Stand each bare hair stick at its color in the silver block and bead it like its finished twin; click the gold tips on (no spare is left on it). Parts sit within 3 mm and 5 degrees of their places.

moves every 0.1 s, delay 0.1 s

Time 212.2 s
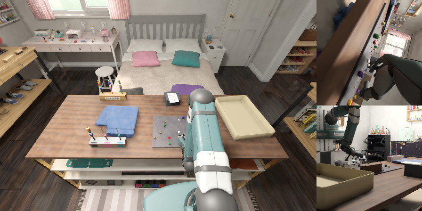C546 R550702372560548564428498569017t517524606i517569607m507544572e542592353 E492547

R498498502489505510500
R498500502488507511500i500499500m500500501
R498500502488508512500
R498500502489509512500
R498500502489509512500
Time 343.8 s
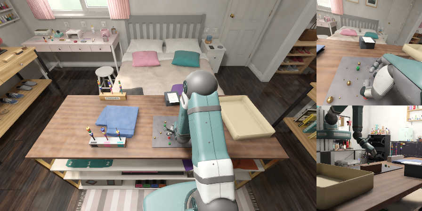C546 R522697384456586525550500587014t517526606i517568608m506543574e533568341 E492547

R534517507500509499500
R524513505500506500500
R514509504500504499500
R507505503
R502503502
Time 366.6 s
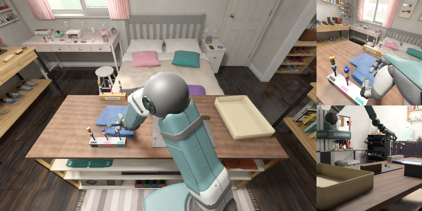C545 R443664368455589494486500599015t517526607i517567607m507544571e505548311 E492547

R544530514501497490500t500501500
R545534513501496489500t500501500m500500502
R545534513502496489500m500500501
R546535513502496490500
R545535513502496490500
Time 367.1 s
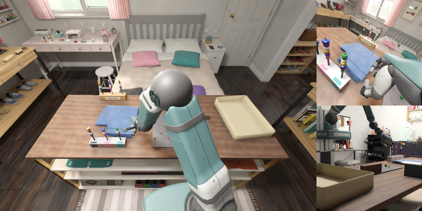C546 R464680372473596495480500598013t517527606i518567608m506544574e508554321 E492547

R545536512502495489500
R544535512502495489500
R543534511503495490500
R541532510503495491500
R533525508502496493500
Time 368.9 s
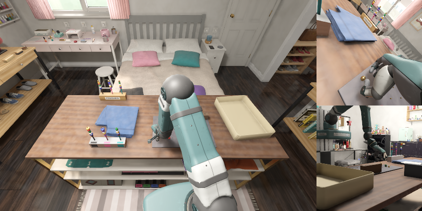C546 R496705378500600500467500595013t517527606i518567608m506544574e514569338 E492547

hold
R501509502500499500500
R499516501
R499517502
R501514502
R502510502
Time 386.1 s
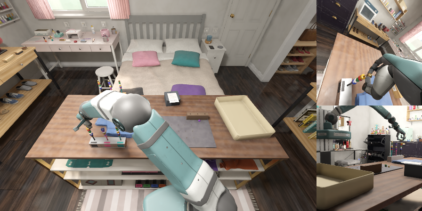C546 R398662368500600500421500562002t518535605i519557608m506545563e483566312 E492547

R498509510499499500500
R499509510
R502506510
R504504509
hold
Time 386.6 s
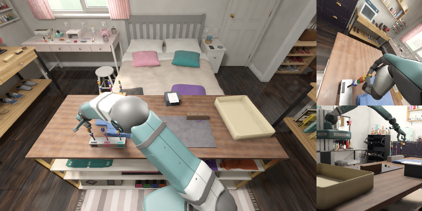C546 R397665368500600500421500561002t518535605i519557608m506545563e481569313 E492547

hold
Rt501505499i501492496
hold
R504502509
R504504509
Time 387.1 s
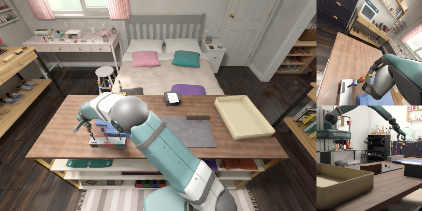C546 R396665368500600500421500561002t518534606i519557608m506545563e481569313 E492547

R504504508
R504504508
hold
hold
hold
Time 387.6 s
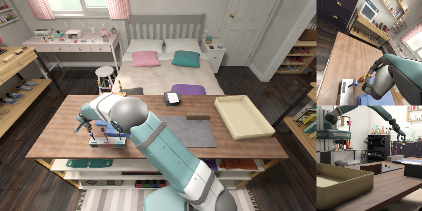C546 R396667368500600500421500561002t518533607i519556607m506545563e481570314 E492547

R505495510
R506490511
R507491512
R507495511t501507497i501494497
R505499510
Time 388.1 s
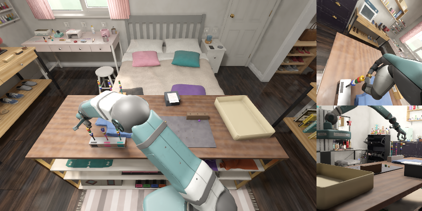C546 R397663370500600500421500561002t518533607i519556607m506545563e482568313 E492547

hold
R504501509499500501500
hold
hold
R503505506
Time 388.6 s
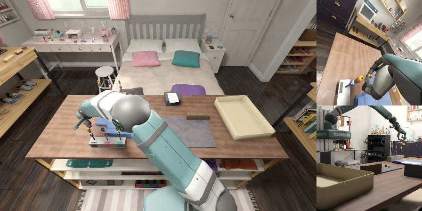C546 R397662370500600500421500562002t518533607i519557608m506545563e482568313 E492547

R501508504499498500500
R501508505
R503506508
hold
hold
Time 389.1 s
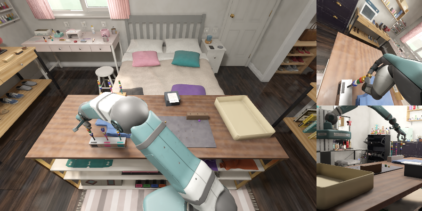C546 R396665369500600500421500561002t518533607i519557608m506545563e481569313 E492547

R504501508
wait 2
R504503509
R504505509
R504505508
R504504508
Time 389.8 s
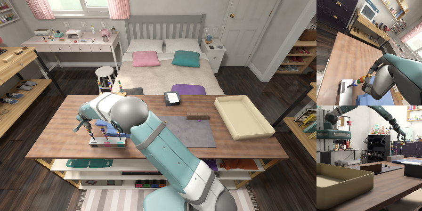C546 R396666369500600500421500561002t518533607i519557608m506545563e481570314 E492547

hold
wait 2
R505503509
R505504509
R504504509
hold
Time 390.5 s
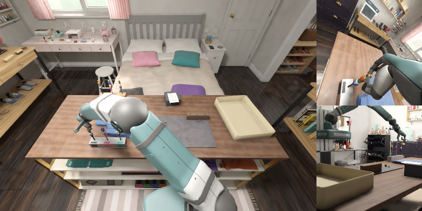C546 R396667369500600500421500561002t518533607i519557608m506545563e481570314 E492547

hold
hold
Rt500504498i500497499
Rt500501500i500499500
Rt500498500i500502500
Rt500495500i500504499
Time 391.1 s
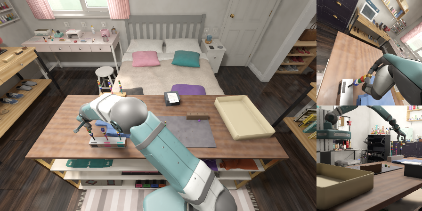C546 R396667369500600500421500561003t518533607i518557608m506545563e481570314 E492547

Rt499493499i499508499m500499503
Rm500499507
Rt499499500m500498507
Ri500501500m500499507
Rt500502500m500500505
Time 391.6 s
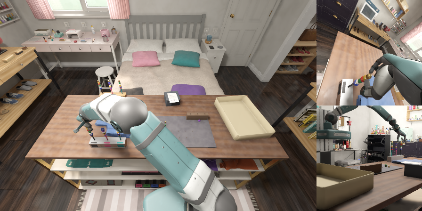C546 R396667369500600500421500561012t517527606i518566607m506543569e481570314 E492547

hold
Rm500501502
hold
Rm500500501
R504495509t500499500i500501500
R505482509
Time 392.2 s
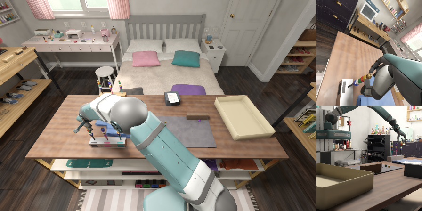C546 R396667369500600500421500561011t517528606i518565607m506544574e481570314 E492547

R513473511500500501500
R526473516501500500500
R539481521501500499500
R548493524502501498500
R552503525502501498500
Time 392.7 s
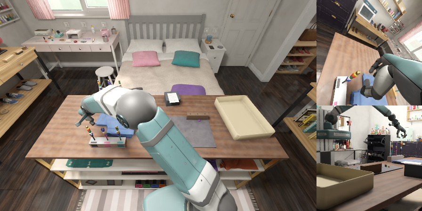C546 R407655373501600503422499562012t517528606i518566607m506543574e490559312 E492547

R553510525502502497500
R552515525502502497500
R551519525502502497500
R550522524502502498500
R550524523503502498500
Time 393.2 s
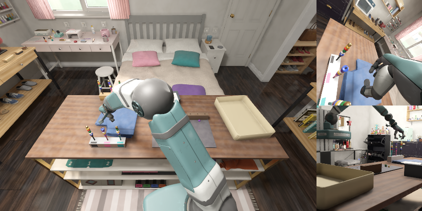C546 R432662382507599508424500566012t517528606i518566607m506543574e498556316 E492547

R550525522502502498500
R550525522502503497500
R549525522502503497500
R549524522503503498500
R549524522503504498500
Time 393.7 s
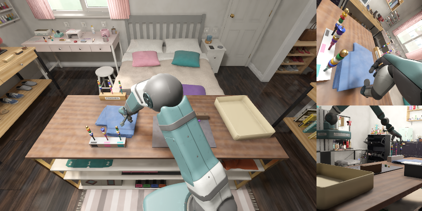C546 R454673389512599512428500569012t517528606i518566607m506543574e503557322 E492547

R549525521502504497500
R548525521502504497500
R548524520502504497500
R548524520503504497500
R548525519503504497500
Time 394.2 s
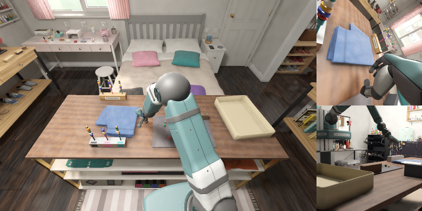C546 R480687399518597516434500575012t517528606i518566607m506543574e512564333 E492547

R548525519502505497500
R547524519502505497500
R545524518503504497500
R543523517503504497500
R537520515502504497500
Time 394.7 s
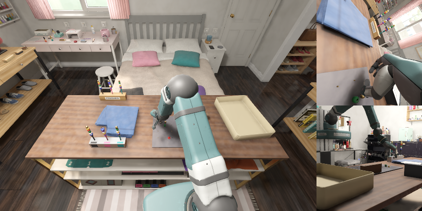C546 R503699408525595519441500580012t517528606i518566607m506543574e521573343 E492547

R528515511501503498500
R518510507
R510506505501501499500
R506504504
R503503503
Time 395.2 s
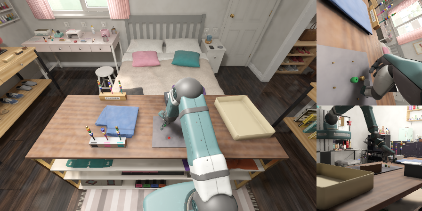C546 R514704411528594519444500583012t517528606i518566607m506543574e525577345 E492547

hold
hold
hold
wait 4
R500510502
R501517503
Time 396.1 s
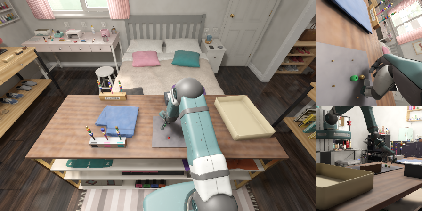C546 R515705412528594520444500583012t517528606i518566607m506543574e525577346 E492547

R501518503
R500514502
R500510501
R500507501
hold
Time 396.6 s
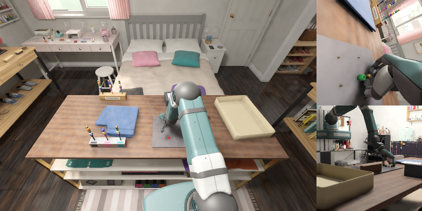C546 R515712412528594520444500583012t517528606i518566607m506543574e525583348 E492547

hold
Rt500505500i500496501
hold
Ri500495500
Ri500495500
Rt500501500i500495500
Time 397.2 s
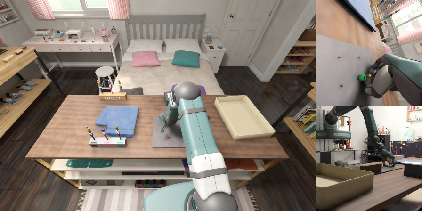C546 R515711412528594520444500583006t517532606i518562608m506543574e525583348 E492547

Rt500501500i500495500
Rt500502500i500495500
Rt500499499i500499499
Rt501502498i501497498m500500499
Rt501504497i501495496m500500497
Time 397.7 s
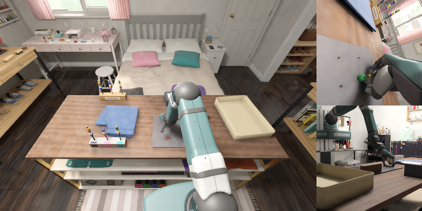C546 R515711412528594520444500583004t517532606i518559608m506543574e525583348 E492547

Rt501506497i501494497
Rt500504499m500500497
Rt500502500i501497500m500500497
Rt500501500m500500497
Rm500500497
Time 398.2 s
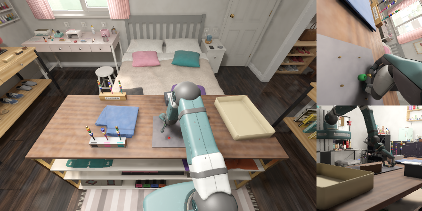C546 R515712412528594520444500583002t518534606i519558607m507544570e525583348 E492547

R500501503t500502499i500497499m500500497
R500490502m500500497
R498476501m500501498
R488467496499497500500
R477466491499495500500
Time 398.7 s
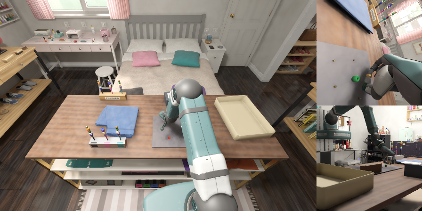C546 R512702411528594520443500582002t518534606i518558608m507544565e524575344 E492547

R468470487500493500500
R461475484500491500500i501496498m500500499
R458478483499491500500
R458479483499491500500t500503499
R459478483500490500500t500504498i501495497m500500499
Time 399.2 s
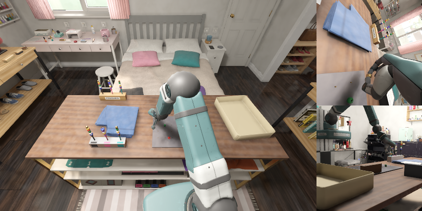C546 R492687402525594524431500572002t518534606i519558608m507544565e516563333 E492547

R459478483500490501500t500503499i501496498m500501499
R459478483499491501500t500502499i500497498
R459479483499491501500
R459478484499490500500i500496498
R460478484499490500500i501497498m500499501
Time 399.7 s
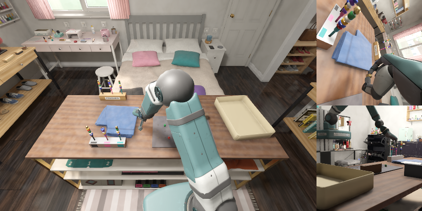C546 R471676392521594527420500560003t518534606i518558608m507545564e510556324 E492547

R460478484500490501500
R460479484500491501500
R459480484499491501500
R459484485499490501500
R458489485499490500500
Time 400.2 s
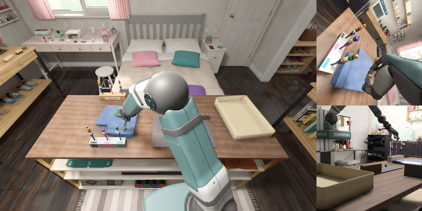C546 R445663380515594531410500544002t518534606i519558608m507544564e503551313 E492547

R458493484499490501500
R459498485499491501500
R463502487499491501500
R472505492499493501500
R482505496499495501500
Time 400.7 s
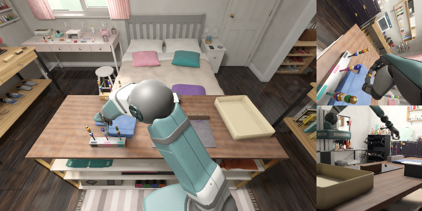C546 R424661371511594533405500531002t518534606i519558608m507544564e496553309 E492547

R491504501
R497503503500498501500m500500501
R501502506500498501500
hold
hold
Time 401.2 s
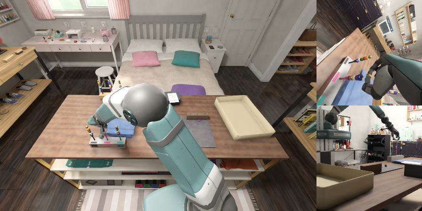C546 R418662368509594533404500527002t518534606i519558608m507544565e492555309 E492547

hold
R505504509
R506507509
R506508509
R506506509
hold
